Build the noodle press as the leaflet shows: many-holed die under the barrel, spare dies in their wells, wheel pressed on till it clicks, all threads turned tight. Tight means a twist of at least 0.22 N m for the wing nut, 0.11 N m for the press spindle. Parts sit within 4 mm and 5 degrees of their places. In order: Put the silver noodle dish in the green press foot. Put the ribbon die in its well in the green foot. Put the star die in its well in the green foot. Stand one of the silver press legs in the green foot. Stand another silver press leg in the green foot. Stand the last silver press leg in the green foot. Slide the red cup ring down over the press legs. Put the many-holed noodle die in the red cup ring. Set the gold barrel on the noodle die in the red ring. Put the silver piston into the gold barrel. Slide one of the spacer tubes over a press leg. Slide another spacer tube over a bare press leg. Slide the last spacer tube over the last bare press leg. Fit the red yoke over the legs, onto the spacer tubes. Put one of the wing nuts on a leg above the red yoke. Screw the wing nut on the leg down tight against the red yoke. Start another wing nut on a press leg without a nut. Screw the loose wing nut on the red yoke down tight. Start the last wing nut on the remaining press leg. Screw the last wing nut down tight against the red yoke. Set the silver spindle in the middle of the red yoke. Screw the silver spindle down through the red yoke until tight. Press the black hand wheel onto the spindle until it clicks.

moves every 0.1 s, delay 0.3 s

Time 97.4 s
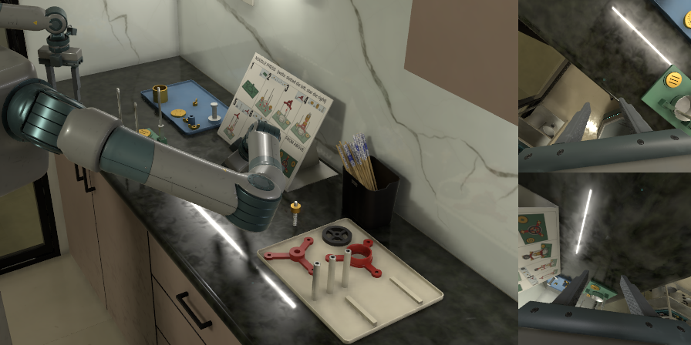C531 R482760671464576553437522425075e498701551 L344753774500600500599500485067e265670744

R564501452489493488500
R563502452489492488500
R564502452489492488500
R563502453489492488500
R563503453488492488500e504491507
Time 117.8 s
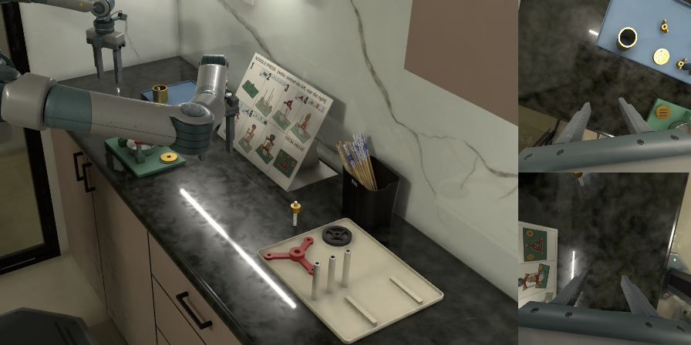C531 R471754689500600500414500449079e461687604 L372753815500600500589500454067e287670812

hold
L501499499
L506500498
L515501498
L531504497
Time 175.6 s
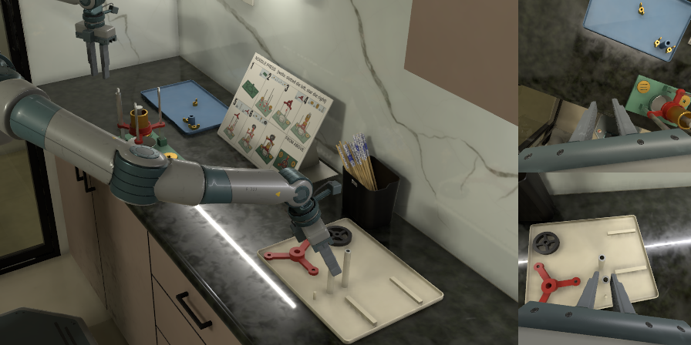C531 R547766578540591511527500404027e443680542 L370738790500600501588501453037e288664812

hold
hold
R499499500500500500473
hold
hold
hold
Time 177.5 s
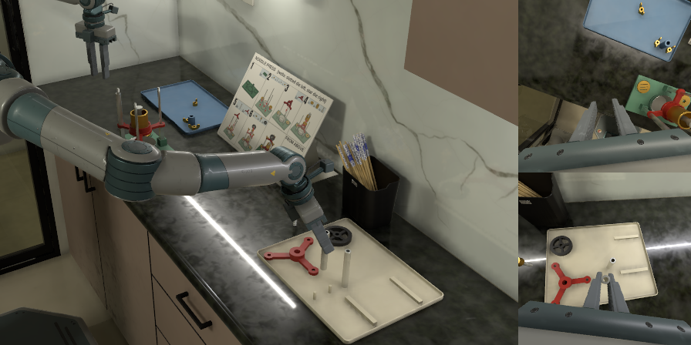C531 R542754586540591512530500405014e441675538 L370738790500600501588501453037e288664812

R446473574500493501500e511494514
R446474574500493501500e515495520
R447475574500493501500e518496525
R447475574500493501500e521494530
R447476575500493501500
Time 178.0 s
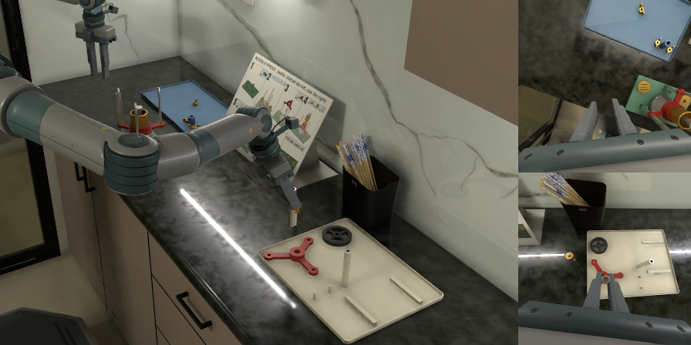C531 R522742614539591515538499407014e442671539 L370738790500600501588500453037e288664812

R446476575500493501500
R446477574500493501500
R447477574501493501500e527493554
R447478574501494500500e525489559
R447478574501494500500
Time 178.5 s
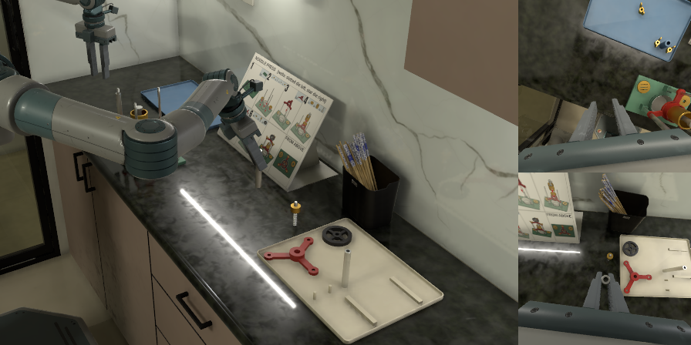C531 R501732644537591518546499411014e449669551 L370738790500600501588501453037e288665812

R446479574500494500500
R446480573500493500500
R447479573500493500500e514487579
R447480573501493500500e509486581
R446480574501493500500e504485584
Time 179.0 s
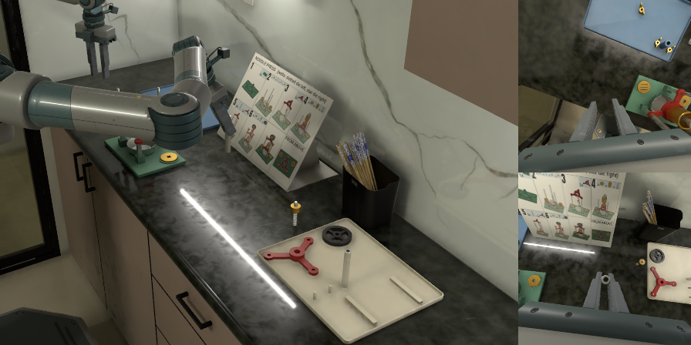C531 R480724674535591522554500416014e459665574 L370738790500600501588501453037e288664812

R446481574501493500500e499487585
R446482574501493500500e494487584
R447482573501493500500
R447483573501493500500
R446484573501494500500
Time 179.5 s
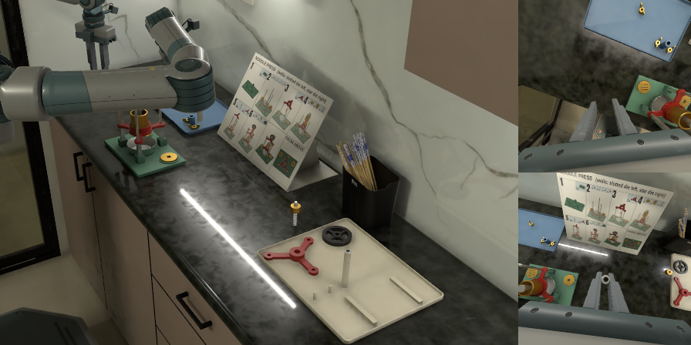C531 R459716704533591525561500421014e463660607 L370738790500600501588500453037e288664812

R447486573501494500500e472491581
R450490567501495499500e470492573
R456494559501495499500e470494563
R467501544
R477506530501497500500
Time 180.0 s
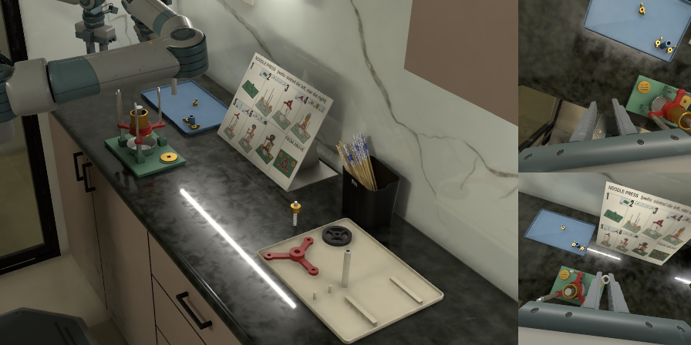C531 R437710735530591528568500427014e456655641 L370739790500600501588500453037e288664812

R488508515
R495508506
R498505501
R499503499
hold
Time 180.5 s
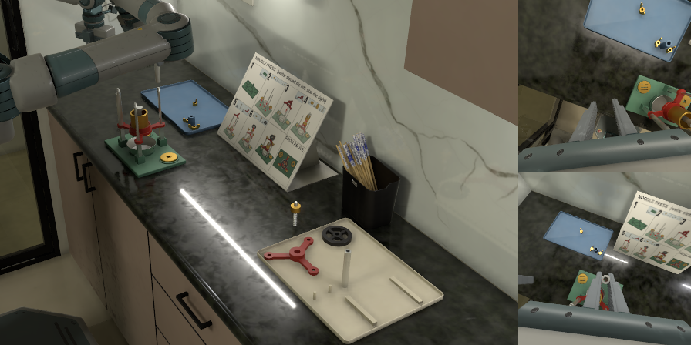C531 R424710753529591529572499430014e447654659 L370739790500600500588500453037e288664812

hold
hold
hold
hold
hold
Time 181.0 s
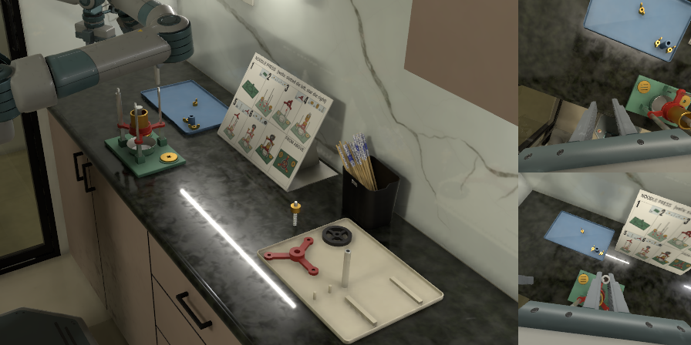C531 R424712754529591530572500431014e447655660 L370738790500600500588500453037e288664812

R500500497
R500500496
hold
R500499497
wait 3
R500501499
R500504499501500500500
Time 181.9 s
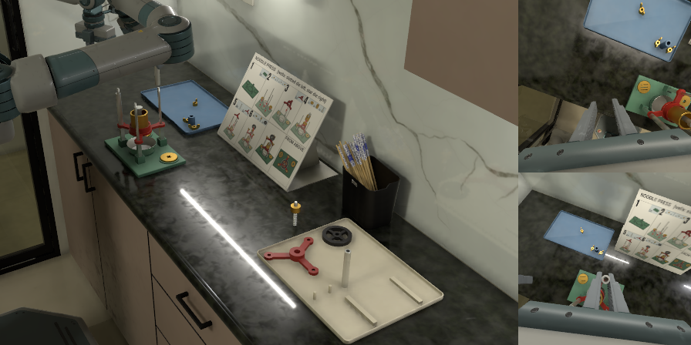C531 R424712753529591530572500430014e447656659 L370738790500600500588500453037e288664812

R500506500
R500507499
R500507499
R500507499
R500506499
R499506498
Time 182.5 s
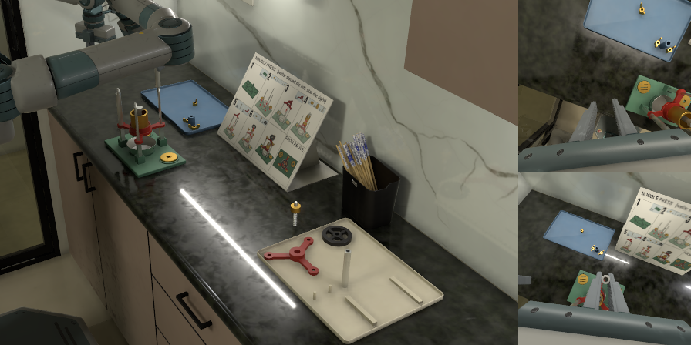C531 R424715753529591530572500430014e447657659 L370738790500600500588500453037e288664812

R499506498
hold
hold
hold
hold
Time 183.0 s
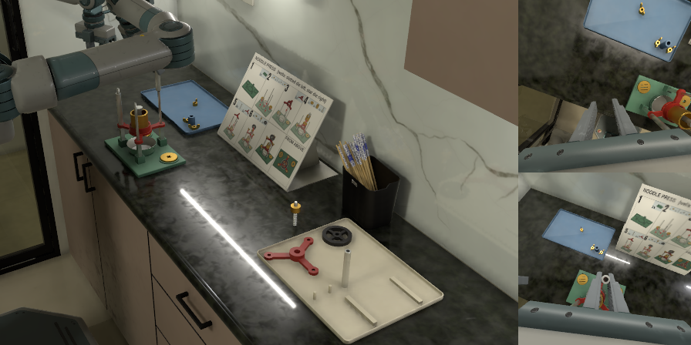C531 R424718753529591531572500430014e447659659 L370738790500600500588500453037e288664812

R500505498
R500511498
R500522498
R500535498e501520500
R500548498
R501543500500499500500
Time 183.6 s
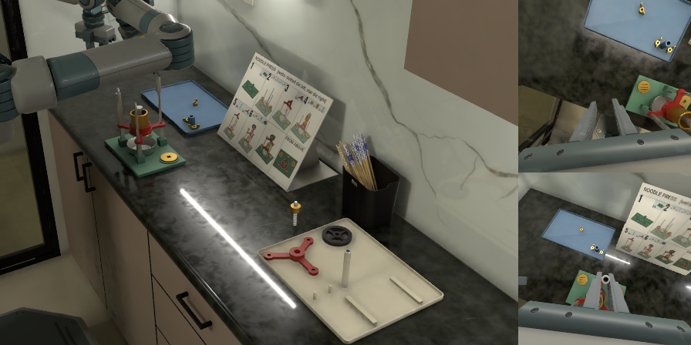C531 R424719753529590531572501430014e448660659 L369738790500600501588500453037e288664812

R499541498
R498540498
R499535497
R499529498
R500519498
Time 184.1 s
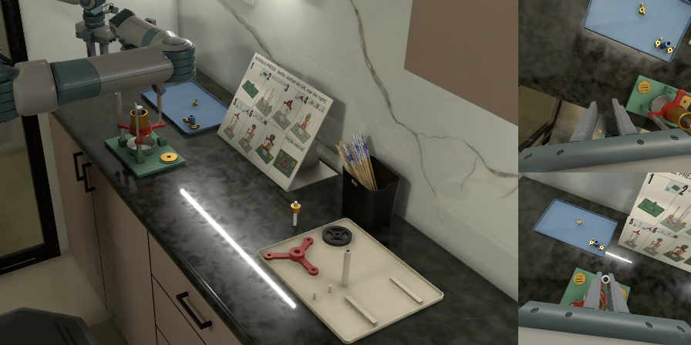C531 R424736754529591530572500431014e448669659 L370739791500600500588500453037e288664812

R500513498
hold
R499503498
hold
hold
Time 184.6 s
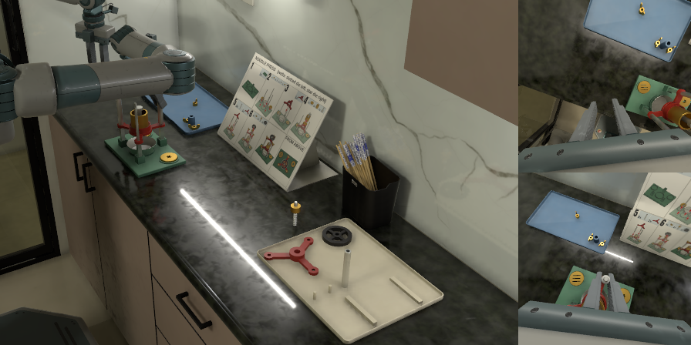C531 R424746753529591531572500431014e447677659 L370739791500600500588500453037e288664812

R499500499500500500515
hold
R500500499
hold
R500498498
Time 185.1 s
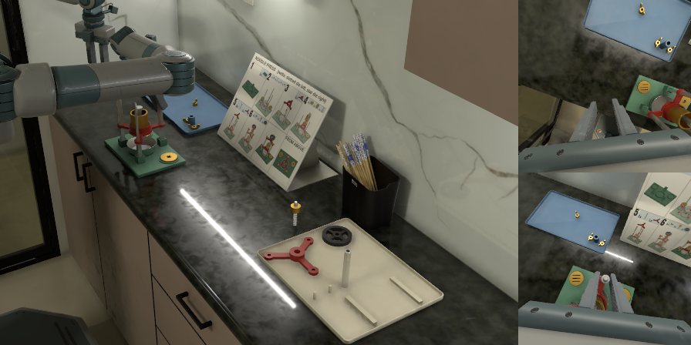C531 R424747753529591531572500431029e447678659 L370738790500600501588500453037e288664812

R499492498e499492503
R499484498
R499469499
R500457499
R501452498
R503455494499500500500
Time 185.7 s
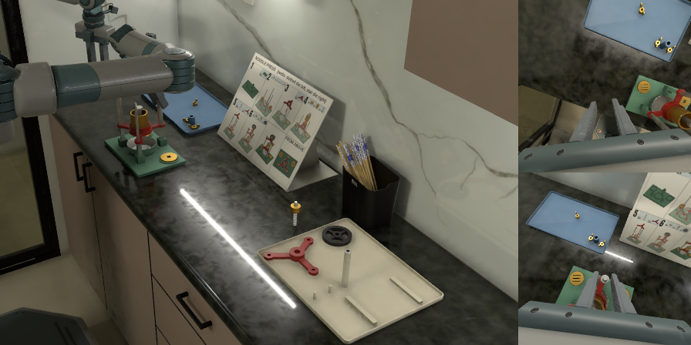C531 R424744753529591531572500431029e447676659 L370738790500600501588500453037e288664812

R510465482498500501500
R519475469498500502500e515484472
R529486454497500503500e522489456
R536493444497500503500
R539498438496500504500
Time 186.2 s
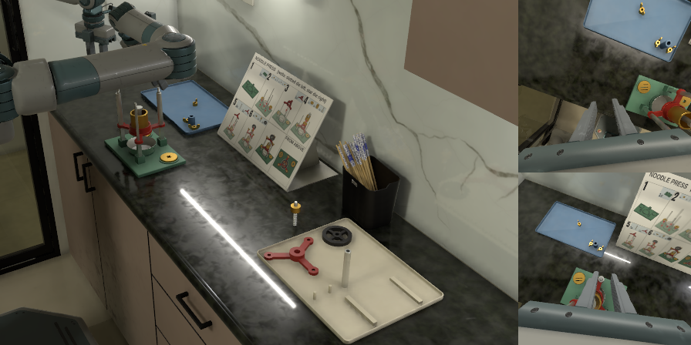C531 R426728751529591530573500431029e449666658 L369739791500600500588500453037e288664812

R540501437496500504500
R540503437496500504500
R540505437496501504500e515504436
R540506436495501504500e512503435
R541507436495500504500e508502437
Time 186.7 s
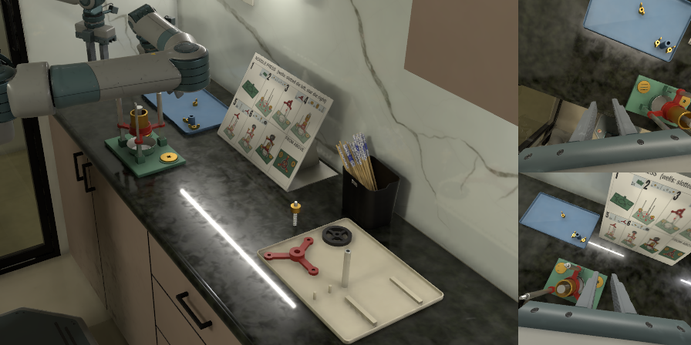C531 R441726729524593526573500431029e458664636 L370738790500600500588500453037e288664812

R541508436496500503500e505504436
R541508436496500503500e502505437
R540508436496500503500e499504440 Le502499500
R540508436496500504500
R540510437496500504500
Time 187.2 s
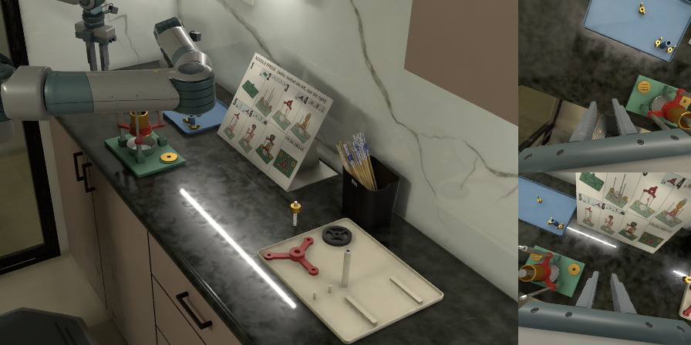C531 R458729704519596521572500431029e463665609 L370739790500600500588500453037e288664812

R541509437496501503500
R540510437496501503500
R540510437496500503500e490502455
R540511437496500503500
R540511437496500503500
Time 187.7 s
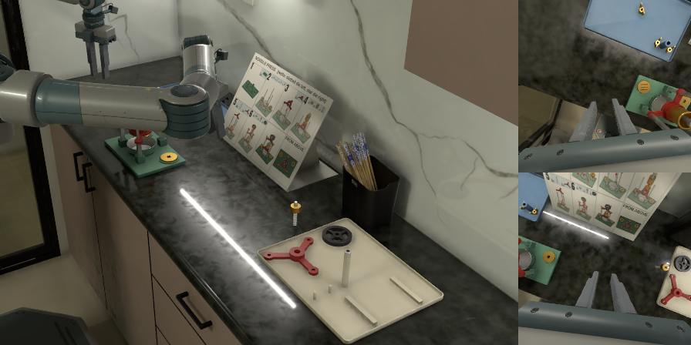C531 R474733679515598516572500431029e462667585 L370738790500600501588500453037e288664812

R540511437496500503500
R540512437496500503500
R540512438496500503500
R539513438496500503500e491502479
R539514438496501503500e493501484
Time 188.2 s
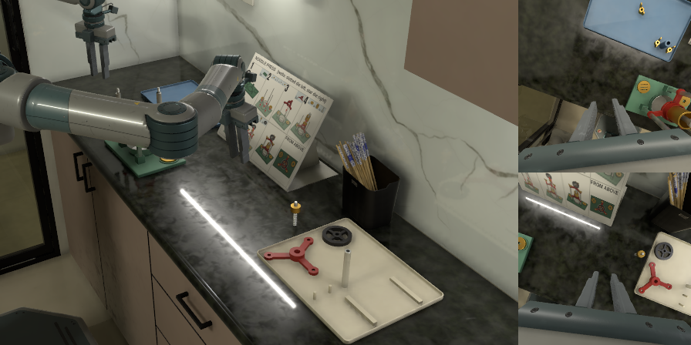C531 R491737654510599511573500431029e457669567 L370738790500600501588500453037e288664812

R539514438496501503500
R539515438496500503500
R539516439496500503500
R537517442496500502500
R533518448496500502500
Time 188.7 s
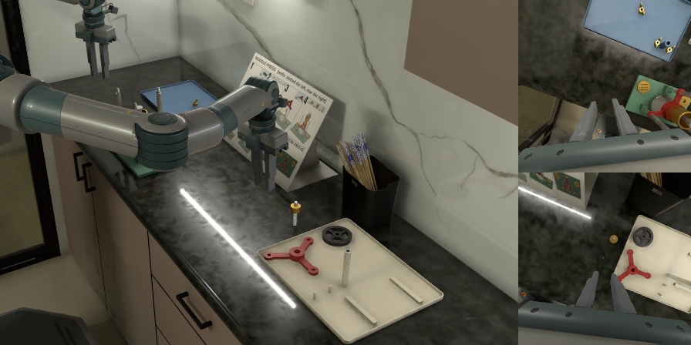C531 R507743629504600506572501431029e453670558 L370738790500600501588500453037e288664812

R526516459
R519514470
R511510482498500500500
R506506489e503501506
R503503494e504499507
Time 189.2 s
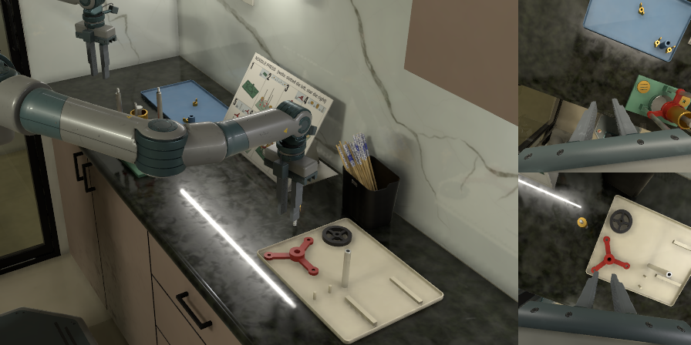C531 R521750608500600501572501431029e452673556 L370738790500600501588500453037e288664812

R502502496
hold
hold
hold
hold
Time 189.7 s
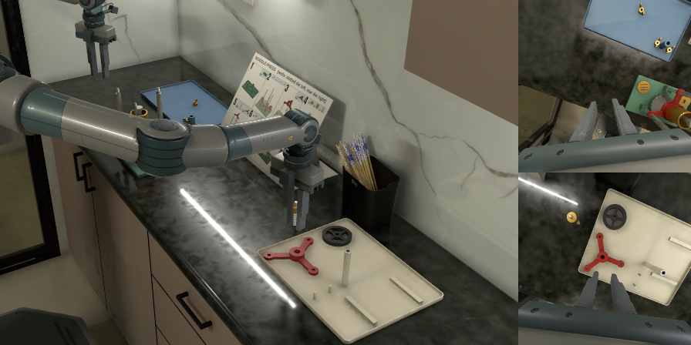C531 R524753604500600500572500431029e453673558 L370738790500600501588500453037e288664812

hold
hold
R498498501
R497498502
hold
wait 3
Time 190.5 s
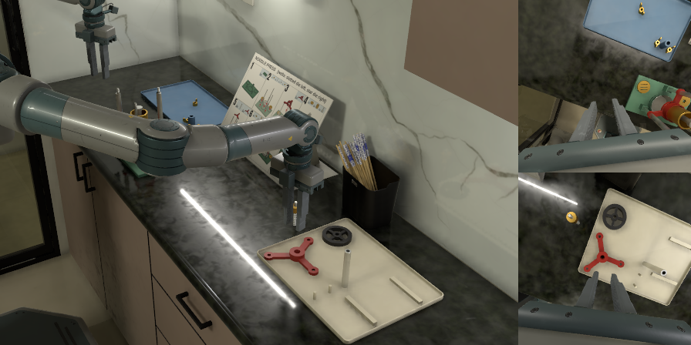C531 R524753604500600500572500431029e453673558 L370738790500600501588500453037e288664812

B502498500
B508489500
B516476499
B522466499
R505505496 B522466499
B517474499
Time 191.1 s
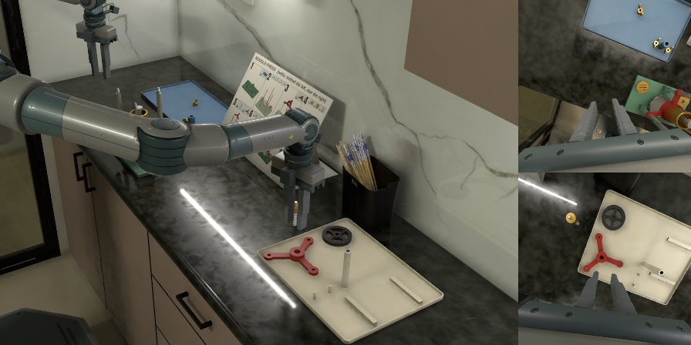C531 R526752603501600500572499431029e455673557 L372738790500600500588500453037e290664811

B508487499
hold
hold
hold
hold
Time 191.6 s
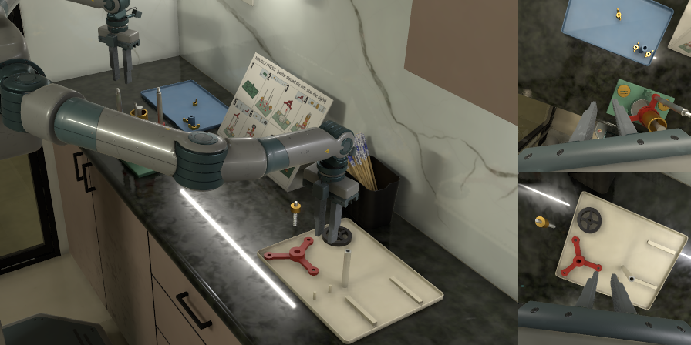C531 R542755595499600500572501431029e469673549 L389738781499600501588501452037e305664804

hold
hold
hold
hold
hold
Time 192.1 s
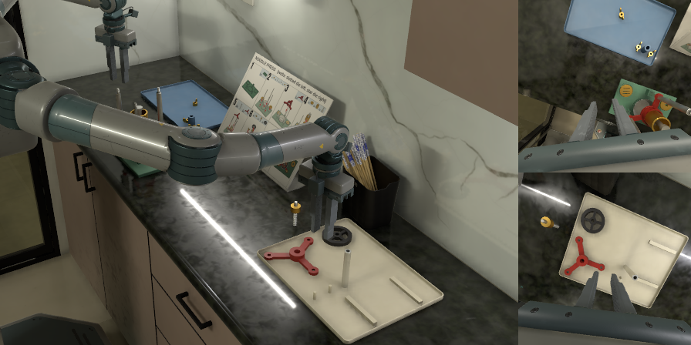C531 R541754596500600500572500431029e469674550 L387739782500600501588501452037e305664804

hold
hold
hold
R503496496
R509492492500500500504
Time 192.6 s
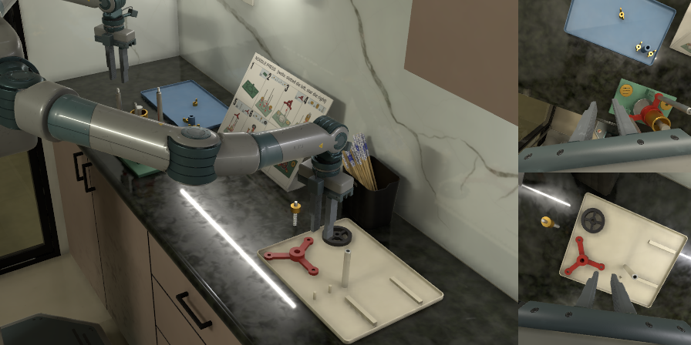C531 R540753596500600500572500431029e469673550 L387738782500600501588500453037e305664804

R520486483
R529482476
R535482472
R533485472
R524494479
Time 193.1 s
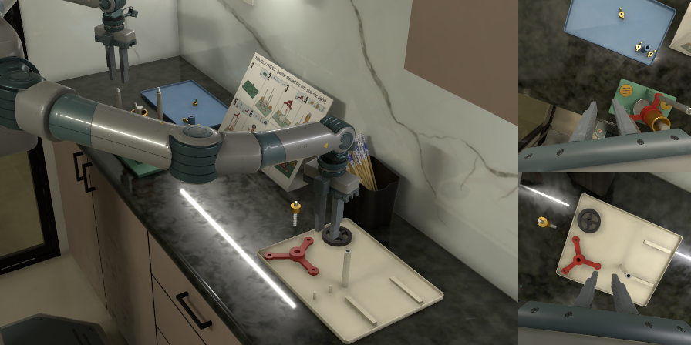C531 R544751593500600500572500431033e470673551 L387738782500600501588500453037e305664804

R514503487
R505507494
R501507498
hold
R499502500
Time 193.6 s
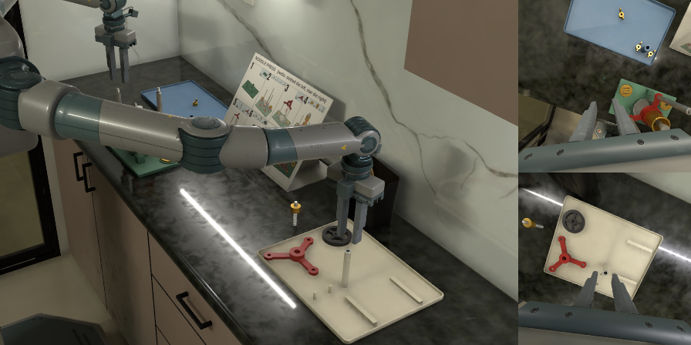C531 R555748584499600500572501431033e473673560 L387738782500600501588500453037e305664804

hold
hold
hold
R498505500500500500496
R498513500500500500494
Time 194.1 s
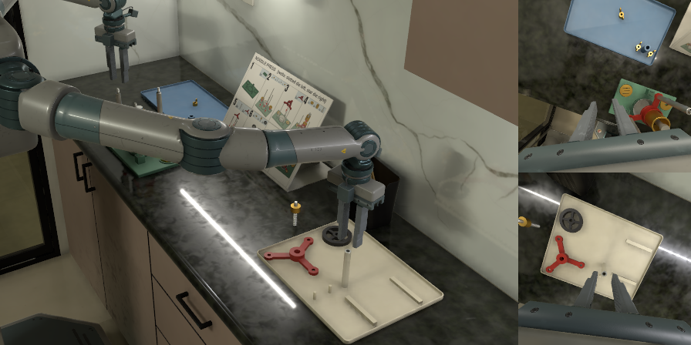C531 R556750584500600500572500431033e474674560 L387738782500600501588500453037e305664804

R497525500
R498534500
R498539499
R498537500e502517513
R498529500
R498519500
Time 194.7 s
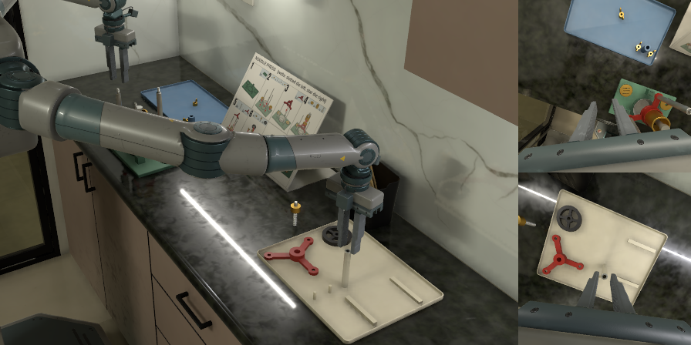C531 R555757584500600500572500431027e474677562 L387738782500600501588500453037e305664804

R499510500
hold
hold
hold
R498499500501500499473
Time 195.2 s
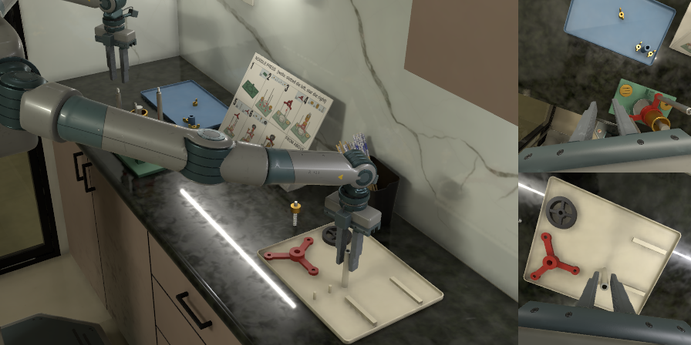C531 R555768584500600500572500431027e474682565 L387738782500600501588500453037e305664804

hold
hold
R498499499500500500500
hold
hold
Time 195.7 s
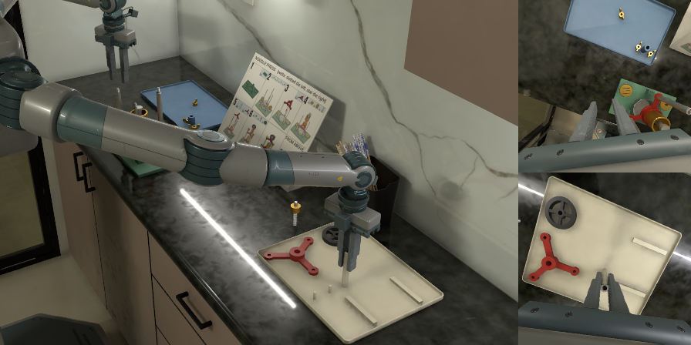C531 R555769584500600501572500431015e474683564 L387738782500600501588500453037e305664804

hold
R498492500
R498484500
R497473501
R494466505
R484462514
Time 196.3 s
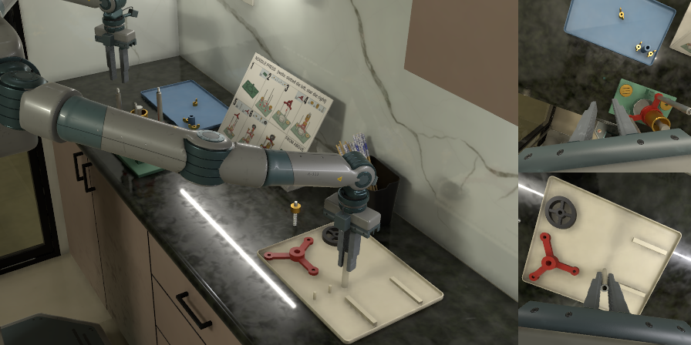C531 R555769584500600500572500431015e474682564 L387738782500600501588500453037e305664804

R472463526
R461465537e491481475
R453468544e493482479
R448470549
R446473551
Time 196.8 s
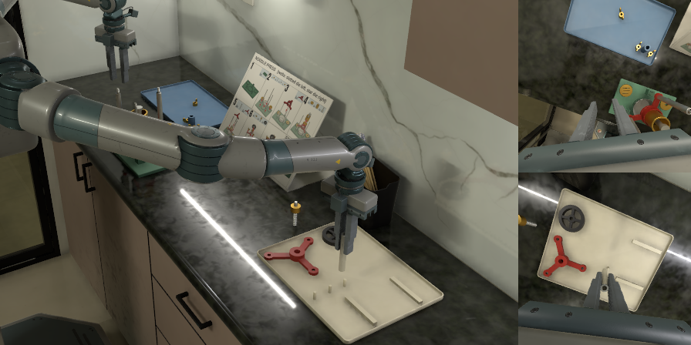C531 R552757588501600500572500431015e472676557 L387738782500600501588501453037e305664804

R445474552
R445475552
R445476552
R445477552e507490512
R445478553
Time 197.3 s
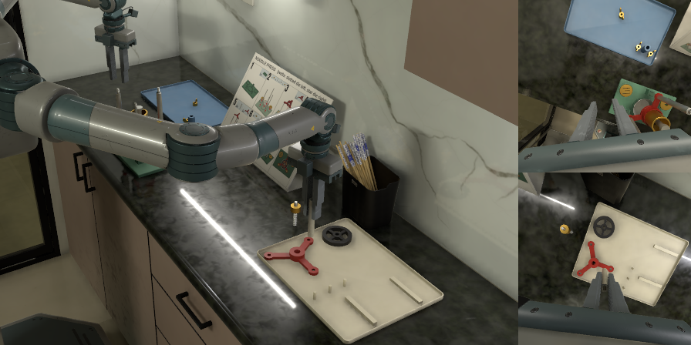C531 R532745606501600500572499431015e469670548 L387738782500600501588500453037e305664804

R445478553
R445479553
R445479553
R445479552
R444479553e513489538
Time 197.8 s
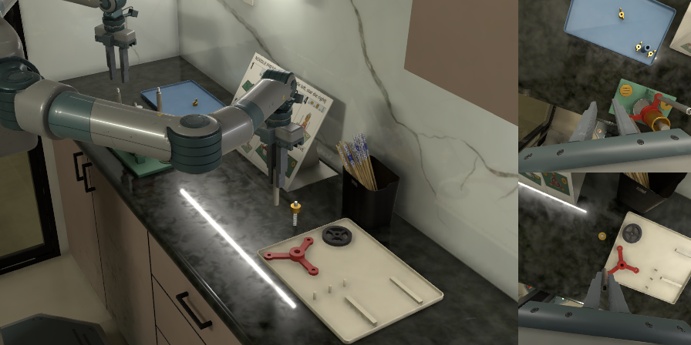C531 R511736627501600500572499431015e470667551 L387738782500600501588501453037e305664804

R444480553
R445481552
R445481552
R445481552
R445481552
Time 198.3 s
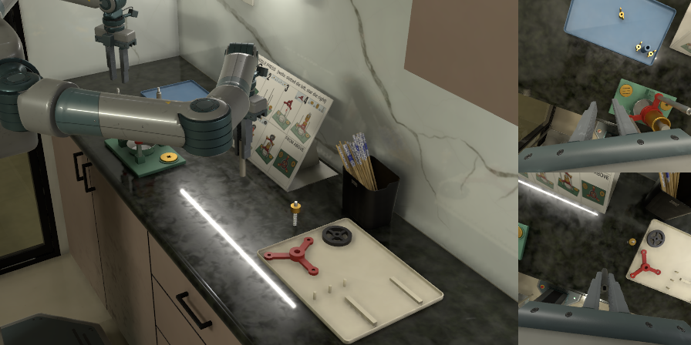C531 R489728649501600500572499431015e475664564 L387739782500600501588500453037e305664804

R445482552e506485562
R445482552
R445482552
R444483551
R444484551
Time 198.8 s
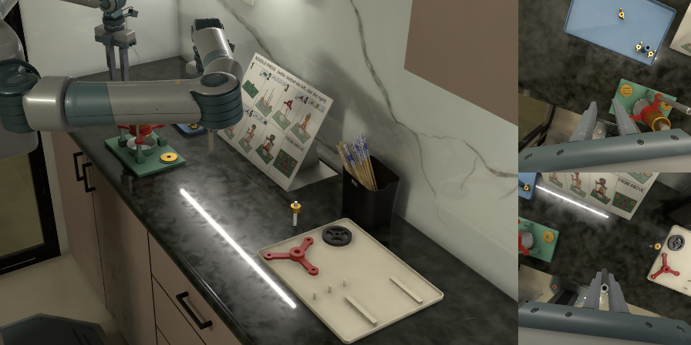C531 R467721670501600500572499431015e479659586 L387738783500600501588500453037e305665804

R445484551
R445484552
R445485552501500501500e481486569
R445486552e477486568
R445487551
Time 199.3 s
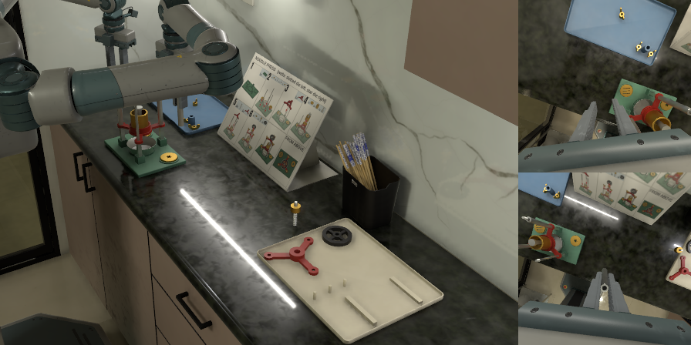C531 R445714691501600500572499431015e477653613 L387739783500600501588500453037e305664804

R445489550
R449493547
R455497541
R468503529
R480508518
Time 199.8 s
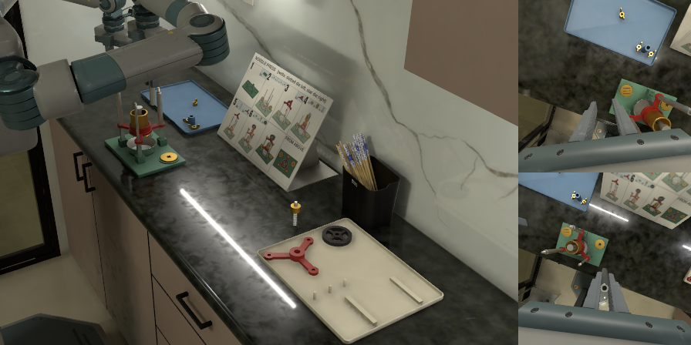C531 R423709713500600500572500431015e468647641 L387739783500600501588500453037e305664804

R491509507
R496508502
hold
R499502499
hold
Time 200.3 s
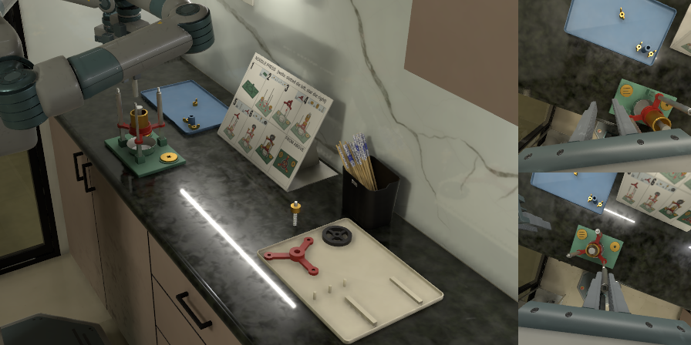C531 R410710725500600500572500431015e460647655 L387739783500600500588500453037e305664804

R499500498
hold
hold
hold
hold
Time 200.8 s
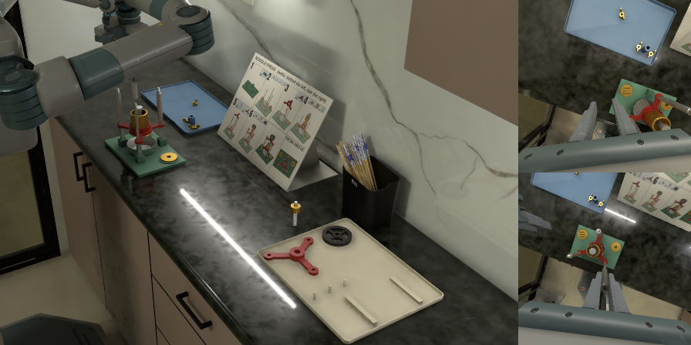C531 R410712725500600501572500431015e459648656 L387738783500600500588500453037e305664804

hold
R500499497
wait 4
R500501498
R500503498
R500505498
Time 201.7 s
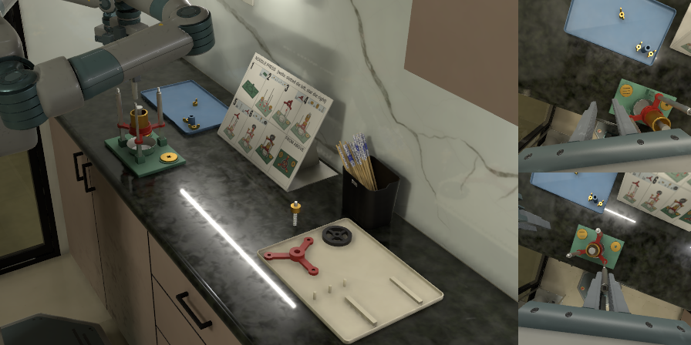C531 R410712725500600501572500431015e460648655 L387738783500600501588500453037e305664804

R500506498500500499500
R500507498
R499507498
R499507498
R499507498
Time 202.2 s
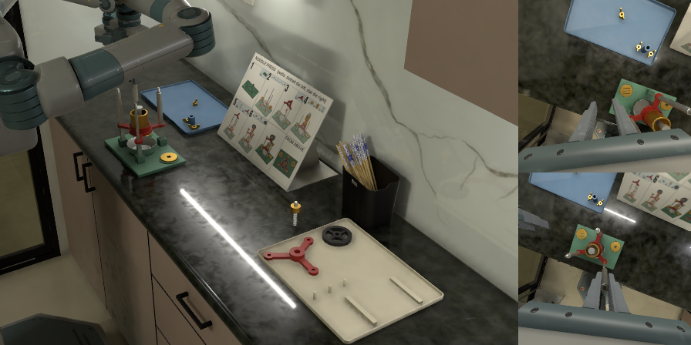C531 R410714725500600501572500431015e460649655 L387738783500600501588500453037e305664804

R500507498
R500499498
hold
R500499499
hold
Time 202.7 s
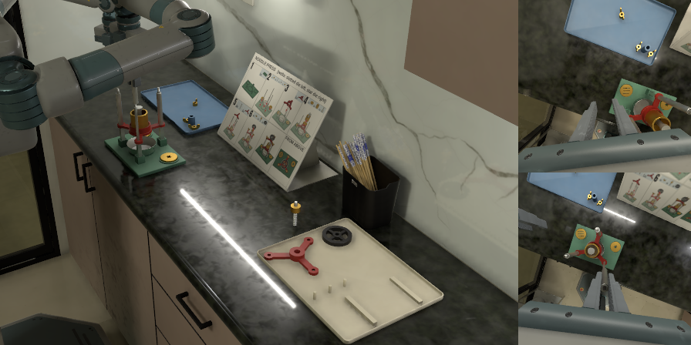C531 R410715725501600501572500431015e460650656 L387738783500600501588500453037e305663804

hold
hold
R499495498
R499492498
R499490498
